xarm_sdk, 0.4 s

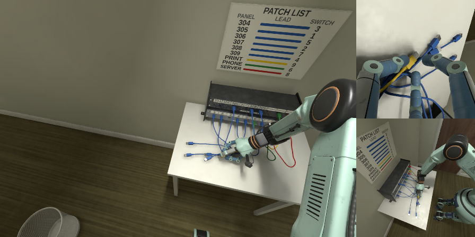R 427 67 39, -10 60 -80, 48 73 49, 25, tips 0 -20 147, 18 10 147, -18 11 147. Base. Camera 47 226 758, 61 13 -78, 21 -98 0
arm.set_servo_cartesian([426.9, 66.7, 38.6, 148.6, -21.0, 159.2])
arm.set_gripper_position(150)
arm.move_thumb(0.0, -20.3, 146.8)
arm.move_index(17.7, 10.4, 146.8)
arm.move_middle(-18.1, 10.5, 146.5)
base.move(0.0, 0.0, 0.0)

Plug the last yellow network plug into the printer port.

arm.set_servo_cartesian([429.1, 70.8, 26.9, 148.6, -21.0, 159.1])
arm.set_gripper_position(151)
arm.move_thumb(0.0, -21.1, 146.9)
arm.move_index(17.5, 10.7, 146.9)
arm.move_middle(-18.1, 10.9, 146.6)
base.move(0.1, -0.1, 0.0)
